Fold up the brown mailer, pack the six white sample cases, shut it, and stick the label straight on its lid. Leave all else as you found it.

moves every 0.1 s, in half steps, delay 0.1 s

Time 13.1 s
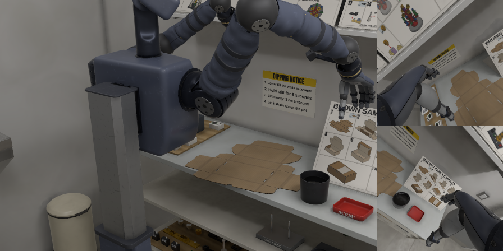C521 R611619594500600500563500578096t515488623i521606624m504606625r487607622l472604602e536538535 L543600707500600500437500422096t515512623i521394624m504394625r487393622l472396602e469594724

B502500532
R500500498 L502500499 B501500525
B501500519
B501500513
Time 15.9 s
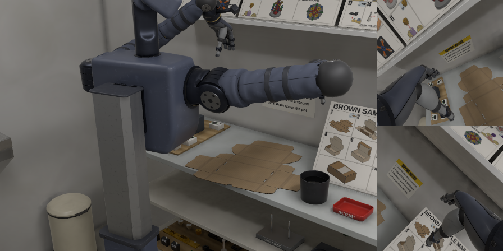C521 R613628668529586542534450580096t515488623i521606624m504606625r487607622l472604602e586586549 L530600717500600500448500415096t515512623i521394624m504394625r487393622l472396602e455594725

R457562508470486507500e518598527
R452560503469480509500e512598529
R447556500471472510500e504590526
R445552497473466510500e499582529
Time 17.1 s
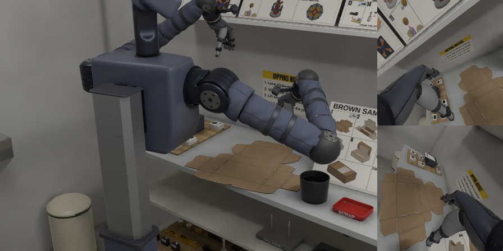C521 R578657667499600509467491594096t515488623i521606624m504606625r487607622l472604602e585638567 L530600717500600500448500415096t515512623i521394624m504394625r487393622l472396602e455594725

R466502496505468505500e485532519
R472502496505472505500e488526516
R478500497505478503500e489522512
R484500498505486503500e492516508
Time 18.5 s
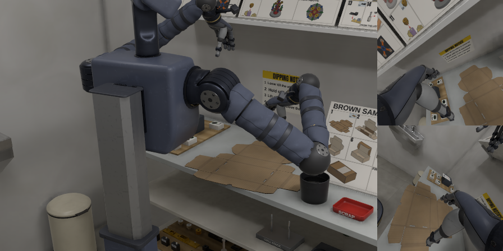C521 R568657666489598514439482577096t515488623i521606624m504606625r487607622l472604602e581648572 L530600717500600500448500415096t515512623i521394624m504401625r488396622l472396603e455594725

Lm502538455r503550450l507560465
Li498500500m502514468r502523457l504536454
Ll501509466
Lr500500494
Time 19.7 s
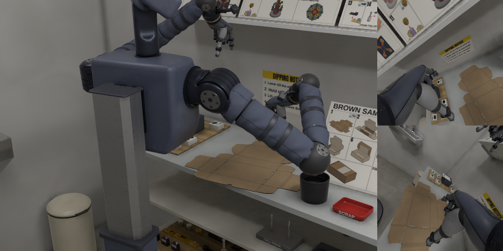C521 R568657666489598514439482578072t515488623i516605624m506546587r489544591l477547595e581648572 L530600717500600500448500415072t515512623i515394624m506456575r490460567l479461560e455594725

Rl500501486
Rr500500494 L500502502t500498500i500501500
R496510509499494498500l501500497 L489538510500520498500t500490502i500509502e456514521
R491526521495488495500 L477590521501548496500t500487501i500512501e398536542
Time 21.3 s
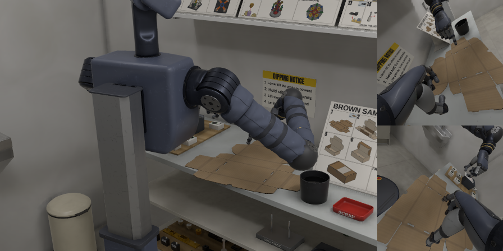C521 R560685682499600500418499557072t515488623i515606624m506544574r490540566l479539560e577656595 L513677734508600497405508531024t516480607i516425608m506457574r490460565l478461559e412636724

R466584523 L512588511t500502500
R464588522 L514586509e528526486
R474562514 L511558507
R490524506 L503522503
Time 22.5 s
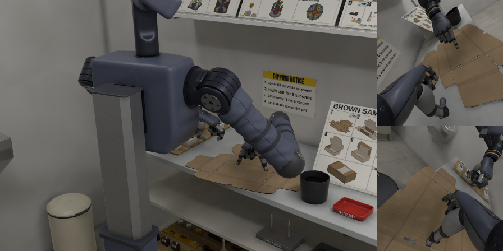C521 R552707687500600500417500556072t515488623i515606624m506544574r490540566l479539560e569664599 L515700737508600497407508537031t516484607i516421607m506456575r490460566l478461560e418645720

R500510502
R500512502
R500512500
R500510500
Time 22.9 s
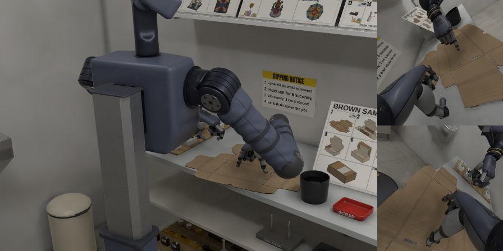C521 R551710688500600500417500556072t515488623i515606624m506544574r490540566l479539560e568664599 L515700737508600497407508537031t516484607i516421607m506456575r490460566l478461560e418644720

R500510502
R500510502
R498510500
R498510500
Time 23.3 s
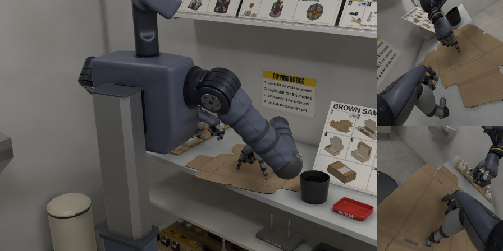C521 R551712688500600500417500556072t515488623i515606624m506544574r490540566l479539560e568665599 L515700737508600497407508537031t516484607i516421607m506456575r490460566l478461560e418644720

R500512500
R500500500
hold
hold
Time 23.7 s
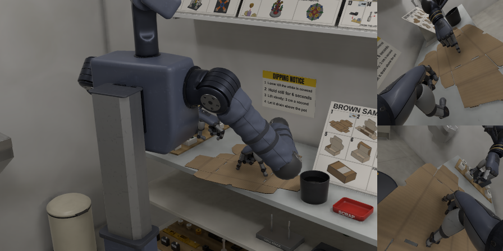C521 R551712688500600500417500556073t515487623i515606624m506544574r490540566l479539560e567665599 L515700737508600497407508537031t516484607i516421607m506456575r490460566l478461560e418644720

hold
hold
hold
R498504500t500501500
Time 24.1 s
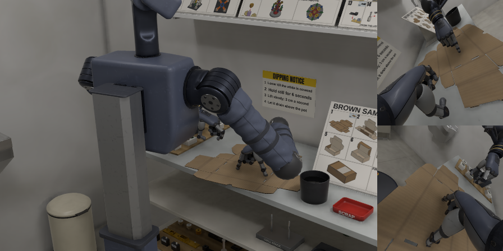C521 R551713688500600500417500556073t515487623i515606624m506544574r490540566l479539560e567665599 L515700737508600497407508537031t516484607i516421607m506456575r490460566l478461560e418645720

R496506501
R488506507
R478506513t500502501
R474506516t500503501
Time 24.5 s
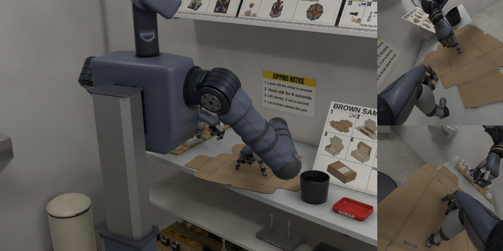C521 R550713689500600500417500556073t515486622i515605624m506544574r490540566l479539560e567665600 L516700737508600497407508537031t516484607i516421607m506456575r490460566l478461560e418644720

R471506518
R471506520t500504502
R471506518t501504502
R479508511
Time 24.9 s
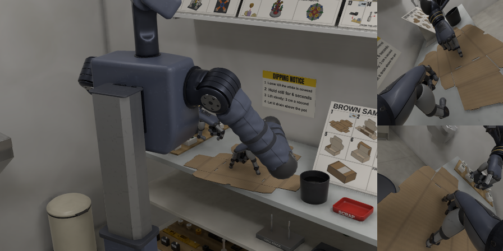C521 R544713693500600500417500556073t515486622i515605624m506544574r490540566l479539560e565666603 L515700737508600497407508537031t516484607i516421607m506456575r490460566l478461560e418644720

R486512507t501505502
R493518503
R498524500
Rt501506502
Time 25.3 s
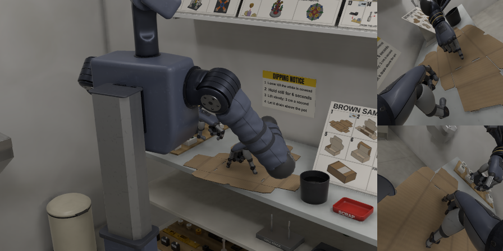C521 R542713694500600501417499556073t515486622i515605624m506544574r490540566l479539560e563667605 L515700737508600497407508537031t516484607i516421607m506456575r490460566l478461560e418644720

Rt501507502
Ri501501499
Rt501508502i501502499
R499522498 L503502503
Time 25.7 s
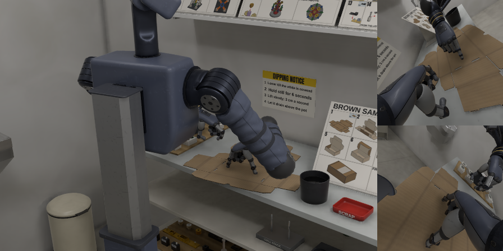C521 R542713694500600501417499556074t515486622i515606623m506544574r490540566l479539560e563667605 L515700737508600497407508537031t516484607i516421607m506456575r490460566l478461560e418644720

R501508496 L510506500
R505492495t501509502 L517510496
R519488488t501508502i501499500 L525514491
R531490481500502502500t500503501i500499501 L526514488500502500500
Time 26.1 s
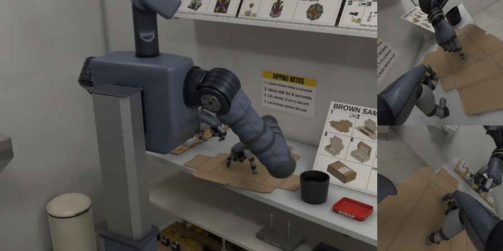C521 R543712694501600500417501556068t516493624i516607623m506544574r490540566l479539560e564667605 L518702736508600497407508537031t516484607i516421607m506456575r490460566l478461560e420645720

R530502478t500496500 L522510487
R520514486t500494499 L517508490
R510522494t500495499 L512506494
R502526499 L507506497
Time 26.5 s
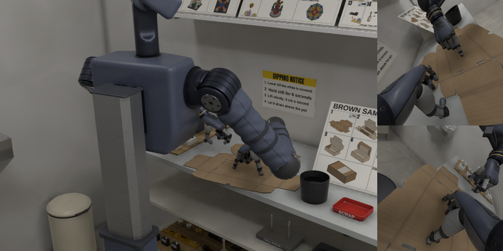C521 R548713690499600500417500556070t516490624i516606623m506544574r490540566l479539560e566666601 L523704734508600497408508538031t516484607i516421607m506456575r490460566l478461560e425646719

R502526499t499497499 L504504499
Ri499499500
hold
hold
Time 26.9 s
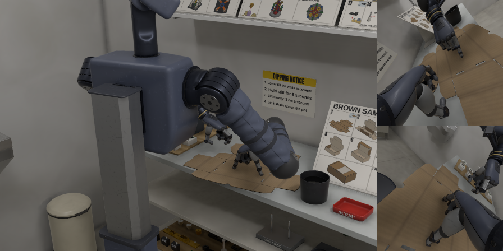C521 R548713690500600500417500557071t515488623i515605624m506544574r490540566l479539560e566666601 L523704733508600497408509538031t516484607i516421607m506456575r490460566l478461560e426647719

hold
Ri500501500 L503502503
L505502503
L507504504
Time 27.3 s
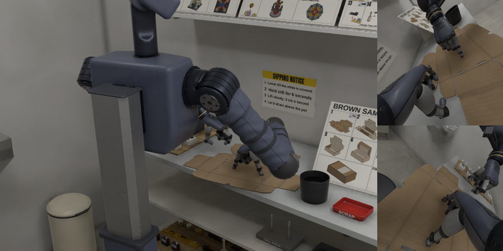C521 R548713690500600500417500556072t515487623i515605624m506544574r490540566l479539560e566666601 L523704733508600497408509538031t516484607i516421607m506456575r490460566l478461560e426647719

R507524496 L507504504
hold
hold
Rt499498499 L506536501
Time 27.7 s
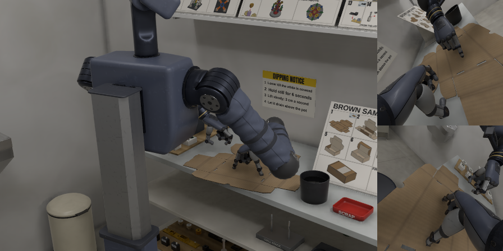C521 R548713690500600500417500556072t515488623i515606623m506544574r490540566l479539560e566666601 L523704734508600497408509538031t516484607i516421607m506456575r490460566l478461560e427647719

L508566500
Rt499498499 L506562499
Ri501499501 L506540501
L508520500
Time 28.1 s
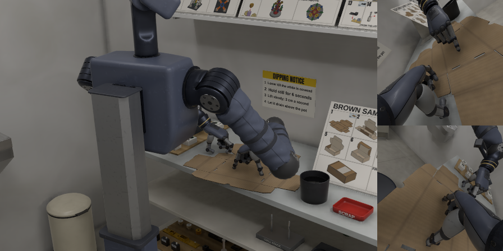C521 R548713690500600500417500557072t515488623i515606623m506544574r490540566l479539560e566666601 L524715733508600497408509538031t516484607i516421607m506456575r490460566l478461560e430651716

L511508496
R505524497 L518502492
R502524499500498502500t498499499 L521502490
L515500495
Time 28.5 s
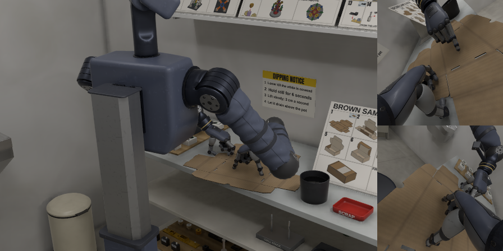C521 R548713690500600500417500556073t516487622i515605624m506544574r490540566l479539560e566666601 L526716732508600497408508538031t516485607i516421607m506456575r490460566l478461560e432651714

Rt498501500 L511498496500500502500
Rt498503501 L511488496504500509500
Rt498505501 L516476493508502518500t500498499
Rt497507502 L521468490509500525500e532460520
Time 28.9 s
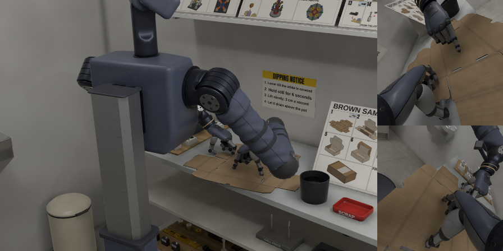C521 R547713691500600501417499556074t516485622i515604624m506544574r490540566l479539560e566666602 L527714731503600499408503538033t516486608i516421607m506456575r490460566l478461560e433650715

Rt497508502 L528466486510500527500t500497498
Ri500501500 L535470482512500527500
L535476482511500525500t500496498
R505524497t497507501 L516480492504500509500t500496498
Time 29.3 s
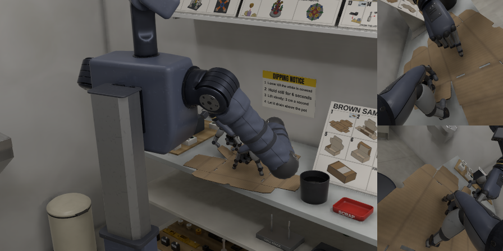C521 R548713690500600501417500556073t516486622i515606624m506544574r490540566l479539560e566666602 L530707729483598508409481537033t516486608i516421607m506456575r490460566l478461560e442642718

R507524497498500501500t498506501i501500500 L494488509496500491500
L474510525486500472500
R502524499501500502500 L465530529479500458500t500502500
R503524497t497504500i500497501 L467546525480500454500t500502501
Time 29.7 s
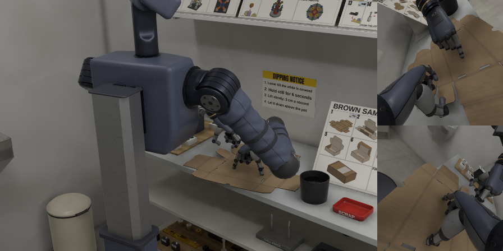C521 R548713690501600499418501557072t516489622i516608623m506544574r490540566l479539560e566665602 L528706731495600502408494538028t516482606i516421607m506456575r490460566l478461560e438642719

Ri500497501 L481550520483500459500
Rt497505501i500496502 L505538503489498475500
Rt497504501 L528516486
Ri500495502 L535494482
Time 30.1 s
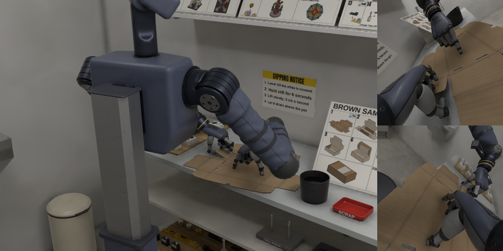C521 R548713690501600500418501557073t515488622i516608623m506544574r490540566l479539560e566666601 L527714732520598493410521537030t516484607i516421607m506456575r490460566l478461560e429653713

L535478483
Ri500496501 L537466482
Rt497505501 L542460477e520480513
Ri500495502 L550470469
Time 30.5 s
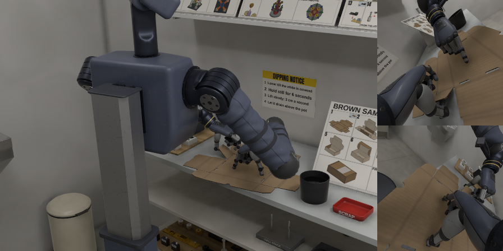C521 R548713690501600500418501557073t515488622i515607623m506544574r490540566l479539560e566666601 L534708728519598493409521537031t516484607i516421607m506456575r490460566l478461560e433652714

L558488464
Ri500494502 L559510467
L554530472t500500499
Ri500494502 L540544477
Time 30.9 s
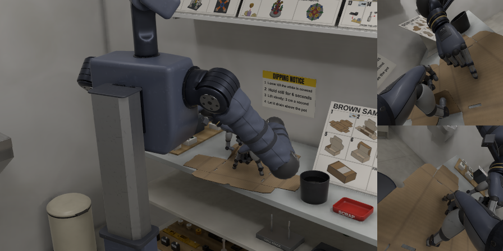C521 R548713690501600500418501557072t515488622i515607623m506544574r490540566l479539560e566666601 L546707720519598493409521537031t516484607i516421607m506456575r490460566l478461560e441651713

L526544486
Ri500493502 L508514500500500500500
L491480512t500501500
L466462529
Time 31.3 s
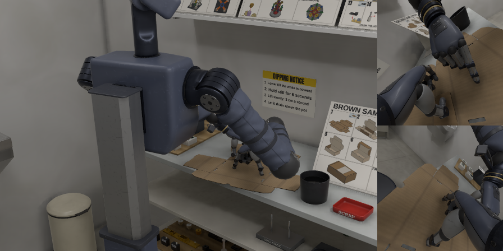C521 R548713690501600500418501557072t515488622i515607623m506544574r490540566l479539560e566666601 L549711718519598493410521537030t516484607i516421607m506456575r490460566l478461560e448653708

L448462539
Ri500492503 L452478536
L465492527e465492517
Ri500491502 L470476524e464484520
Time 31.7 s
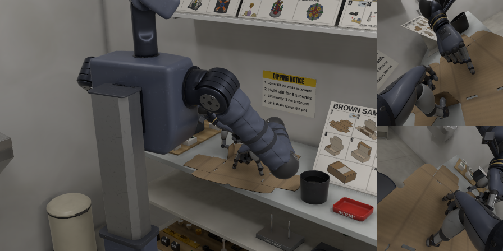C521 R548713690501600500418501557072t515488622i515607623m506544574r490540566l479539560e566666601 L539705724520598493409521537031t516485607i516421607m506456575r490460566l478461560e437651714

L469452526
L482464516
Ri501490503 L496490507
Ri501488504
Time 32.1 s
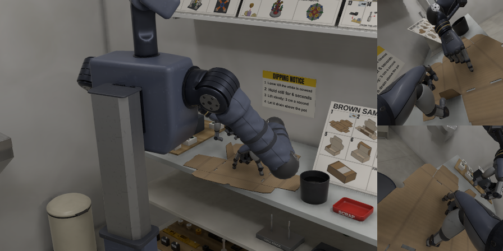C521 R548713690501600500418500557072t515487622i515606623m506544574r490540566l479539560e566666601 L533697728520598493410521537031t516485607i516421607m506456575r490460566l478461560e430647718

Ri501487504
Ri501485504
hold
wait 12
L460506468501500506500
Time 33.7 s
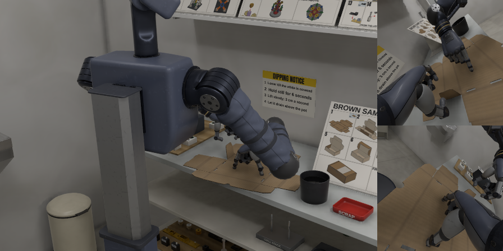C521 R548713690500600501418500557072t515487622i515605624m506544574r490540566l479539560e566666601 L533697728519598493410521537031t516485607i516421607m506456575r490460566l478461560e430647718

Rt496506501 L419512434504500511500
Ri500486503 L401516421506500512500
L403516422504500509500
L413530422498500500500e404504482
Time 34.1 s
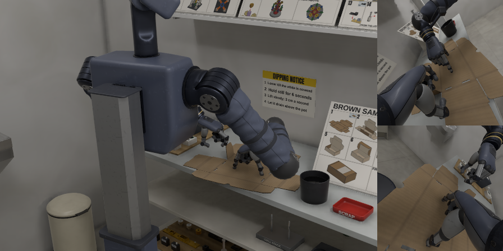C521 R548713690500600501418500557072t515487622i515605624m506544574r490540566l479539560e566666601 L516699714513599496408513538031t516485607i516421607m506456575r490460566l478461560e414648718

L428544421493500488500e407512468
L441560427485502476500
L459566439483502467500
L484562463485500468500
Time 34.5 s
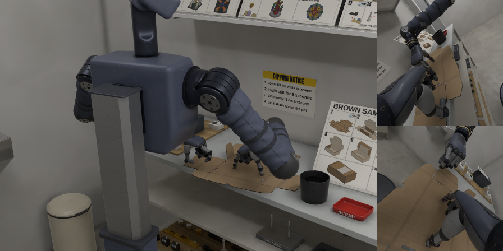C521 R548713690500600501418499557072t515487622i515604624m506544574r490540566l479539560e566666601 L501709696526596490411528537031t516485607i516421607m506456575r490460566l478461560e394651711

Rt497506501 L508550483489500475500
L528528486495500486500
L537504482500500500500
L532480487507500516500
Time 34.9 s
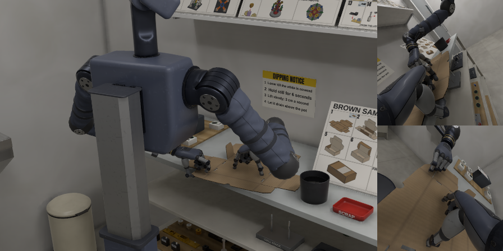C521 R548713690500600501418499557072t515487622i515604624m506544574r490540566l479539560e566666601 L503717690540590484417543534031t516485607i516421607m506456575r490460566l478461560e391659701

Ri501487503 L522464493510500527500e531472544
L528456496510500527500e537488527
L545454494509500523500t500499500
L558462489507498516500
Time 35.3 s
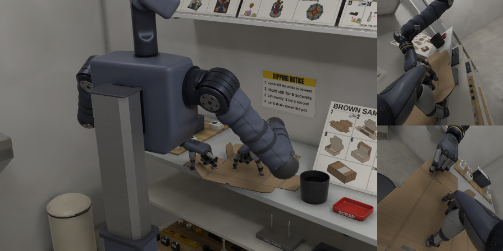C521 R548713690500600501418499557072t515487622i515604624m506544574r490540566l479539560e566666601 L508709688524597490411526537031t516485607i516421607m506456575r490460566l478461560e398656708

L566480483
Ri501487503 L565502476
L560522473t499499499
L547540474
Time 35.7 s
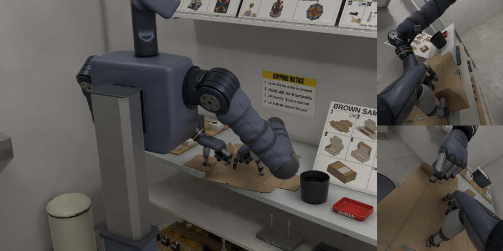C521 R548713690500600501418499557072t515487622i515604624m506544574r490540566l479539560e566666601 L522707684519598492409521537031t516485607i516421607m506456575r490460566l478461560e412659708

L533548481
L514526493
L497488505t500501500
L474466523
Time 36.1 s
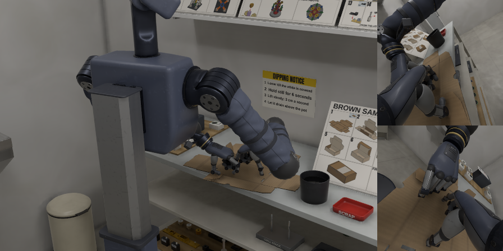C521 R548713690500600501418500557072t515487622i515604624m506544574r490540566l479539560e566666601 L527712680519598492409521537030t515483607i516421607m506456575r490460566l478461560e419663705

L452458536
L450472538
L462492530
L467480525
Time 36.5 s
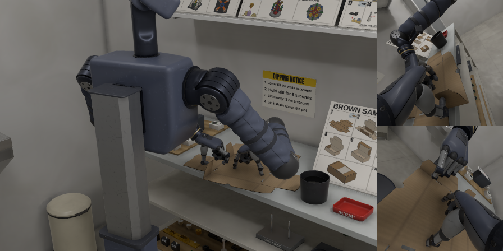C521 R548713690500600501418499557072t515487622i515604624m506544574r490540566l479539560e566666601 L517705687519598493409521537031t515484607i516421607m506456575r490460566l478461560e409658709

L467454525
Ri501487503 L477458519
L494482509
hold
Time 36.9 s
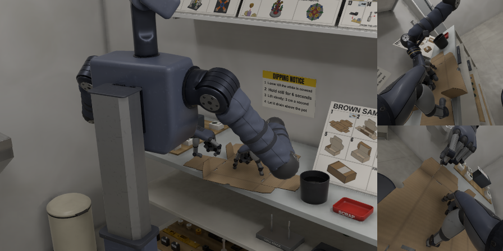C521 R548713690500600501418499557072t515487622i515604624m506544574r490540566l479539560e566666601 L510698691520598493409521537031t515484607i516421607m506456575r490460566l478461560e402653712

hold
hold
L503502503
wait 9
R519500490500506498500t498508503i501487504 L511480513501502502500t500502502i499499502
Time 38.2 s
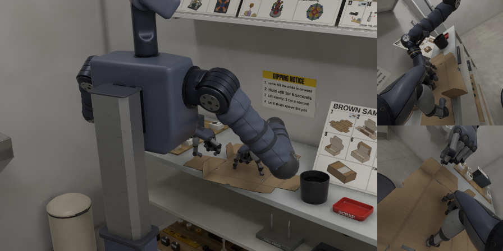C521 R548713690500600501418499557072t515487622i515604624m506544574r490540566l479539560e566666601 L510697691519598492409521537031t515484607i516421607m506456575r490460566l478461560e402653712

R535474482505514497500t500517502i500482501 L519462523504506507500t500507510i499491515
R559450475511526496500t502516496i500487496 L526470522506510512500t500513516i499486517
R576436466515538495500t502510496i499495494 L525488518507512516500t499522513i500481511
R581434461516542493500t501507492i500493484 L523496518508512516500t499519506i501486503
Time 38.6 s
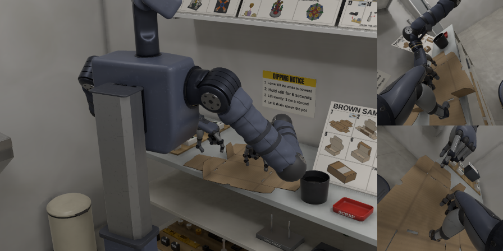C521 R558705687503600506428498569044t515505622i516586624m506544574r490540566l479539560e569664593 L514692695512599494410514542048t516495621i515408624m506456575r490460566l478461560e407650716

R580442467516540493500t501509486i500495489 L524500520510512517500t502512501i501489499
R576470489514532495500t500505491 L532506520507510514500t500506499
R575500513509522496500t499504492i500499495 L541512518504506509500
R572530535t499509500i501490496m500500498r500501499l500500499 L550518516
